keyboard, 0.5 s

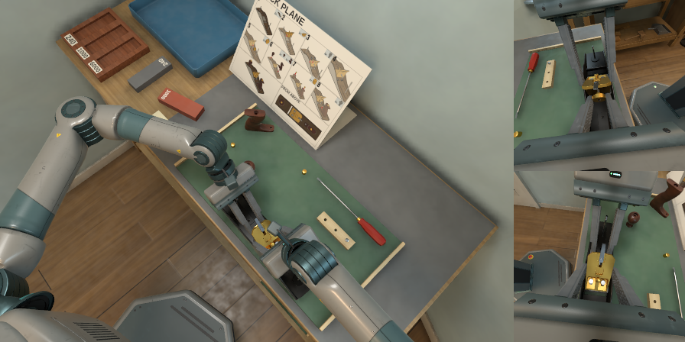R 27 933 213, -32 87 39, 78 0 63, 60. L -6 952 253, 42 75 -51, -78 1 -63, 31. Base. Camera 1012, 0 92 40, 100 0 0

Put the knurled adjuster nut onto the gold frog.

R> x10 L> d4 s5 x10
